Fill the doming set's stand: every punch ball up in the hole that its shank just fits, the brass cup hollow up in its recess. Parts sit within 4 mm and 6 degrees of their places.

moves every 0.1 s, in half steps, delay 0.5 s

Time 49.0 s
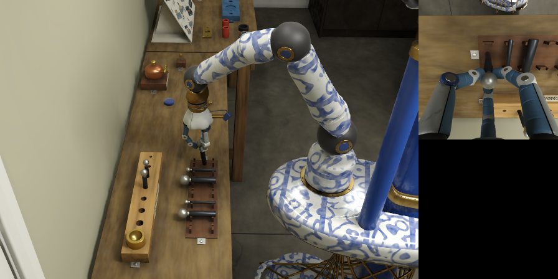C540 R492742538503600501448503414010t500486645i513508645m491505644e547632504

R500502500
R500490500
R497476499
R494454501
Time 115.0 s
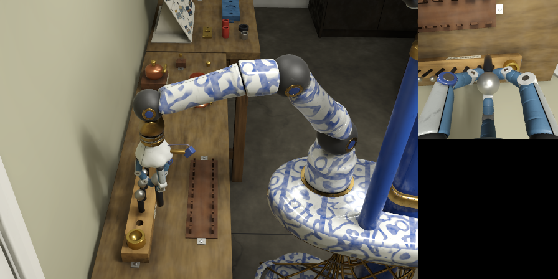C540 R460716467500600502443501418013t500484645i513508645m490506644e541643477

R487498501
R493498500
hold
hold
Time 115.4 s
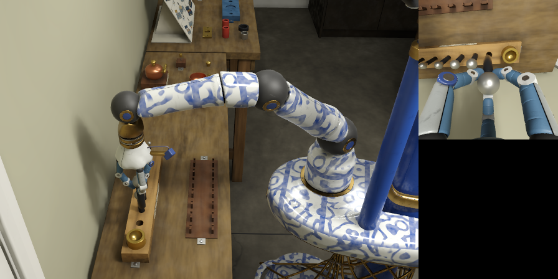C540 R451717467500600501443501418013t500484645i513508645m489506644e532651477

hold
hold
R502512499
R502530499
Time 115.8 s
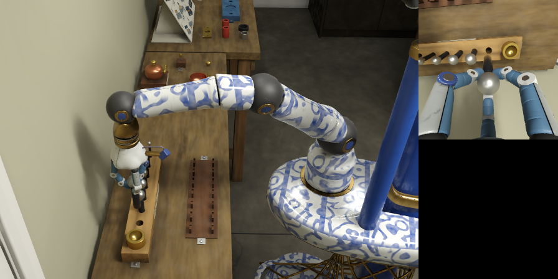C540 R449717467499600501443500418013t500484645i513508645m489506644e530652477

R502544496i493493496e501508486
R502548496
R502548496
R502540499
R502528499
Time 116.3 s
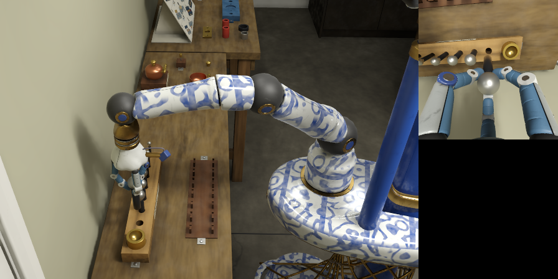C540 R449720467499600501443500418013t500484645i513508645m489506644e530652477

R500520500
R501514502
R501512502
hold
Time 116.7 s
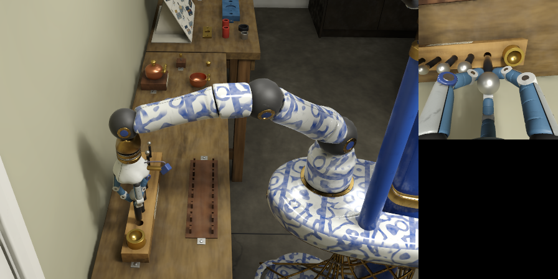C540 R449730466499600501443500418013t500483645i514508645m490506644e530654475

hold
hold
R501504502497500499500
R502514503496500500500
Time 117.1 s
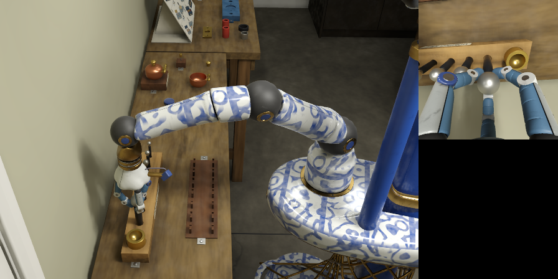C540 R449735466499600501443500418013t500483645i514508645m490506644e529655474

R500520504496500500500i492494495m505496497
R499520503
R501518502
R500512500
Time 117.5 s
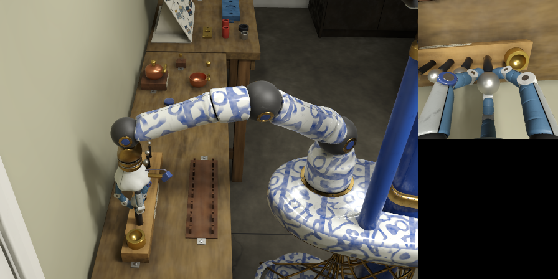C540 R449735466499600501443500418013t500483645i514508645m490506644e529655474

hold
hold
hold
R503498501t500503499i496497498m503498499
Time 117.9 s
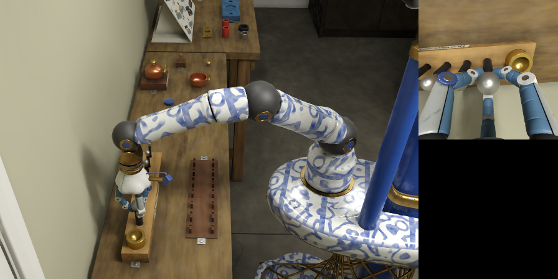C540 R449740467499600499443498418013t500483645i514508645m490506644e528656475

Rt500501500i499500500m501500500
Rt500499500i501500500m499500500
R500500500t500498500i502500500m499501500
Rt500497500i502501500m498501500
Rt500497500i503501500m497501500
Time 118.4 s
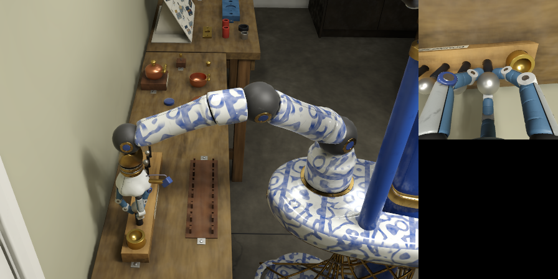C540 R449741467499600499443498418013t500483645i514508645m489506644e528656475

Rt500492501i508504501m489507501
Ri507504501
Rt500494501i506504501m491506501
Ri504502501m495503501
Rt500498500
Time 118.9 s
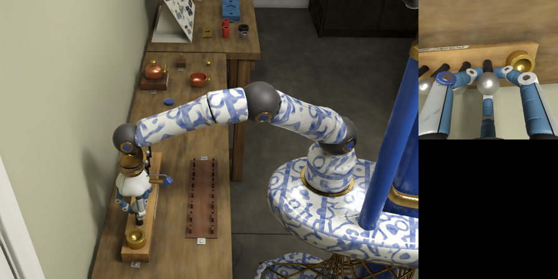C540 R449741467499600499443498418018t500481645i516509645m487507645e528656475

hold
Ri501501500
hold
hold
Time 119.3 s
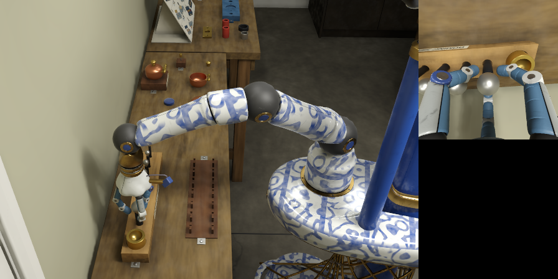C540 R449741467499600499443498418037t500473646i523513646m477513646e528656475

R503482501
R507462500
R510438501
R516426500
R548438500
R586458501e579430500
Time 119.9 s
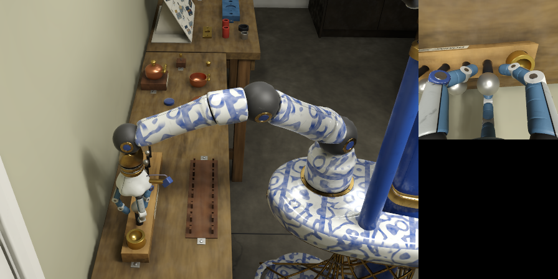C540 R449740467499600499443498418040t500472646i525514647m476514646e529656475

R611470500
R616476500
R612480502
R607480500
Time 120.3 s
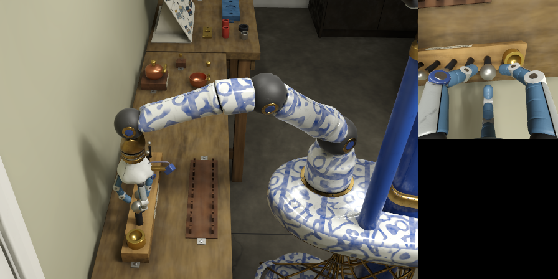C540 R454727467499600498443498418040t500472646i525514647m476514646e535648477

R591484500
R573488499
R551492500
R534494499
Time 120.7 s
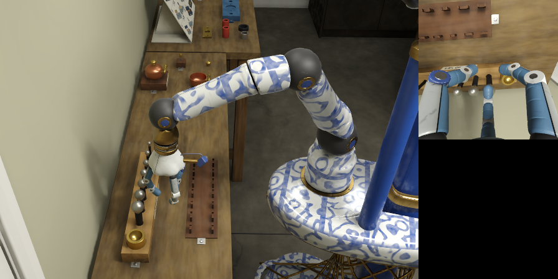C540 R475722466498600498443497418040t500472646i525514647m476514646e550636478

R516498500
hold
R500500500
hold
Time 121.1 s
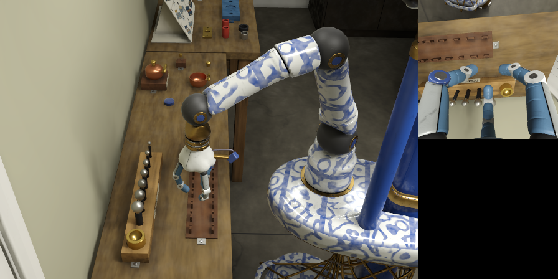C540 R492719466498600498443497418040t500472646i525514647m476514646e565627486

hold
hold
hold
hold
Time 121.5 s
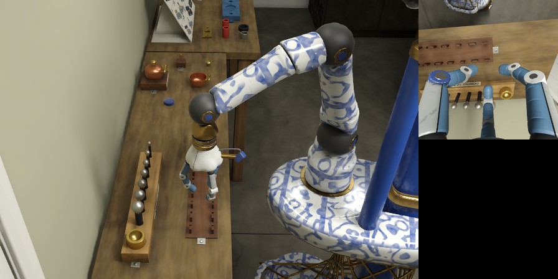C540 R495718466499600498443498418040t500472646i525514647m476514646e569626488

hold
hold
hold
hold
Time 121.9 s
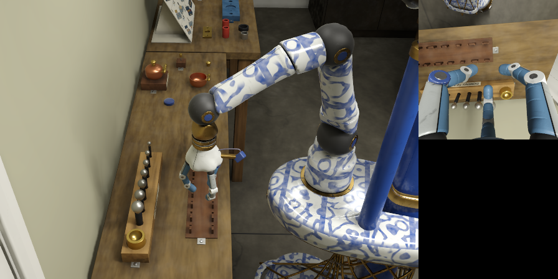C540 R495718466499600498443498418040t500472646i525514647m476514646e568626488

hold
hold
hold
hold
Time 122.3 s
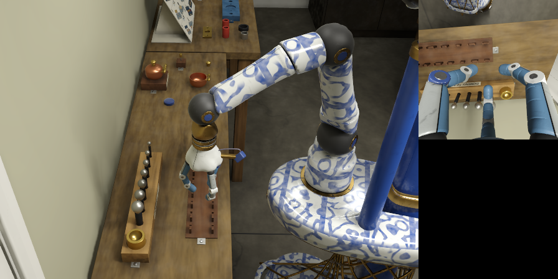C540 R495718466499600498443498418040t500472646i525514647m476514646e568626488

done
